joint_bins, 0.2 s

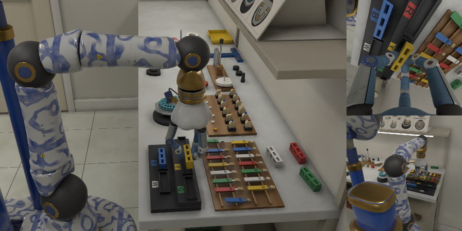R joints 26 -11 24 102 5 86 -4, 371 13 67, 3 0 -100, 100 2 3, 10, tips 0 -21 147, 6 6 144, -7 7 144. Torso joints 198. Base. Camera 285 -687 596, 5 85 -52, 100 -6 0

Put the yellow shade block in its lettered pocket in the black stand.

128 127 127 129 128 128 127 0 128 128 128 128 128 128 128 128 128 128 128 128 128
